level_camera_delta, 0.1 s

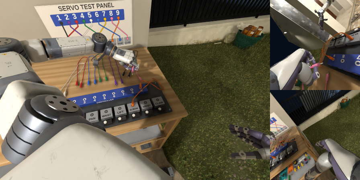R 351 420 119, -76 53 37, 51 15 85, 96, tips 15 -12 123, 21 106 124, 4 106 125, -13 107 122, -28 104 102. L -5 410 489, 47 88 12, -82 38 43, 1, tips 18 -35 106, 19 -57 108, 7 -45 63, -10 -43 56, -22 -42 51. Base. Head 40 50. Camera 526, 0 77 64, 100 0 0

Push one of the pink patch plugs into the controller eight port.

R500500500t500500500 L499487484515512491499t501494497i500505497m500500501r500500500l500500500 B500500500 E499500
